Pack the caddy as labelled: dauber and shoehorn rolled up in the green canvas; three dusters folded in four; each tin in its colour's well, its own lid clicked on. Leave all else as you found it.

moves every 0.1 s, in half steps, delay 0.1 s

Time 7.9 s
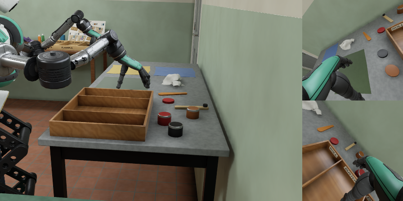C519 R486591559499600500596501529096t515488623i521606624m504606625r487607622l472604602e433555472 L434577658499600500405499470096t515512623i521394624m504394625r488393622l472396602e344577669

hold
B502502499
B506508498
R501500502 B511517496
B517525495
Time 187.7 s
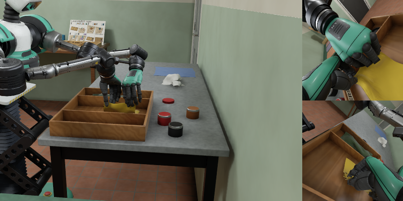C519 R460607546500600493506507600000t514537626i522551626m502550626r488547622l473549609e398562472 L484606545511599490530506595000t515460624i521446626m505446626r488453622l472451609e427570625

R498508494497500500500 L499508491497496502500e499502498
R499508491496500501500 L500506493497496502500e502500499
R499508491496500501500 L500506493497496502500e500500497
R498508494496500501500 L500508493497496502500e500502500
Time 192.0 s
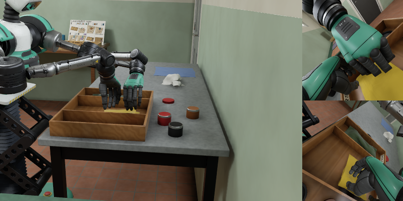C519 R460606542499599484507516598021t515529624i521565625m504564625r487565622l473567609e399560472 L484605540503599484518515597020t515470625i521436625m504435626r488435622l473433609e428569626

R498478501503498500500 L500478500
R498484501503500500500 L500482500503500500500
Re502488499
R500496500
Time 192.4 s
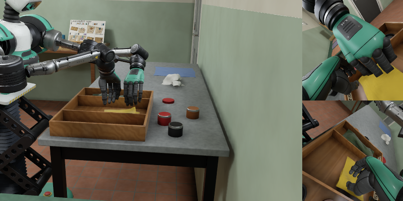C519 R460603542499599486506514599021t515529624i521565625m504564625r487565622l473567609e399559472 L484602540503599486518514597020t515470625i521436625m504435626r488435622l473433609e428566625

hold
hold
R499496496503508500500t500497500i500503500m500503500r500503500l500504500 L503492510501492502500t500503500i500498500m500498500r500498500l500497500
R500490490504516499500t500491500i500508500m500509500r500509500l500509500 L504486519504484502500t500508500i500492500m500493500r500492500l500492500
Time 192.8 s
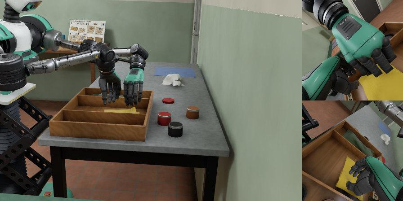C519 R460603541499599487510513599024t515528624i521566625m504566625r487566622l472569610e398558471 L485601541502599486514513598022t515472625i521435625m504434626r488434622l473432609e428566626

R501482487506522501500i500508500 L506482530505476504500t500509500i500491500m500492500r500492500l500491500
R503478483507530500500 L508478536505470504500r500494500l500494500e505494553
R505478482509534499500 L510476542508468504500e505490555
R506480484509534499500 L510476545508466504500e504490551
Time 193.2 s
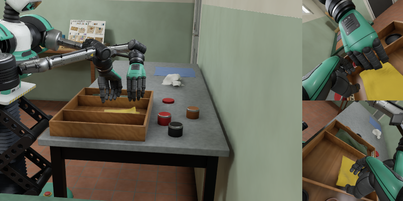C519 R460599539497600492529509595038t515520624i521573625m504573625r487574622l472575610e393557467 L486597548503600491495509599037t515479625i521427626m504427626r488427622l473424609e429565636

R508480484509532499500 L507478544508466504500
R511478487509532499500 L507478544508466504500
R511484492507534500500 L505482545506466505500
R513486494507534500500 L506484547506468505500
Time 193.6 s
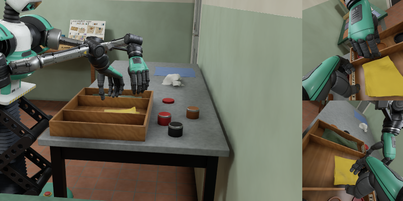C519 R463595536496600499554503584038t515520624i521573625m504573625r487574622l472575609e389556464 L488593559501600497466503594038t515480625i521427626m504427626r488426622l473424609e429564646

R512486496507532500500 L505486545505468504500
R510488497504532499500 L504490544505466504500
R512490499502532499500 L501492543502466503500
R513492501502532499500 L500492542500466503500
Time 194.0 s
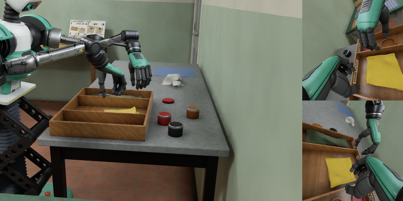C519 R465592535497600503570500571038t515520624i521573625m504573625r487574622l472575609e387555463 L489591568499600500447500585038t515480625i521427626m504427626r488426622l473424609e428563655

R517492503502532499500 L502492540498466501500
R518492505500532500500 L503492542498466501500e489490537
R518492505500532500500 L501492543498464501500
R521490505500532500500 L501492543498464501500
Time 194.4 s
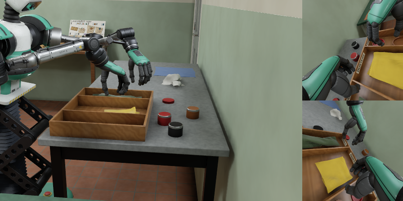C519 R469591536498600504585500552038t515520624i521573625m504573625r487574622l472575609e389554464 L489589577499600498426501568038t515480625i521427626m504427626r488426622l473424609e425561663

R522492507501532502500 L498496543500466503500
R523494508500532500500 L500494544501466502500
R526494509500532500500 L501494546501466502500
R527494510500532500500 L501494546500466503500
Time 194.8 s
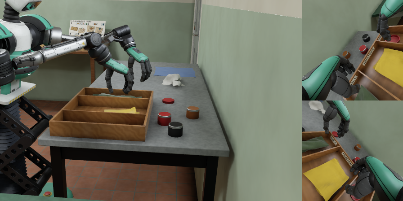C519 R475589538498600505596500528038t515520624i521573625m504573625r487574622l472575609e394554467 L490588587499600497410500544038t515480625i521427626m504427626r488426622l473424609e423561669

R527494510500532500500e529490521 L498496546498466501500
R528496512500532500500 L498498546498466501500
R529494514500532500500 L496498547500466503500
R529496514502530499500 L496498547500466503500
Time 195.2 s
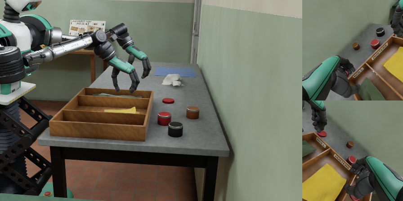C519 R481589541499600505600501504038t515520624i521573625m504573625r487574622l472575609e400553472 L489587597499600495402500519038t515480625i521427626m504427626r488426622l473424609e420561674

R525496512502524499500 L498498538500472500500
R519498509500518500500 L498498528500480500500e494492512
hold
R501500502499504498500 L498500504501496502500
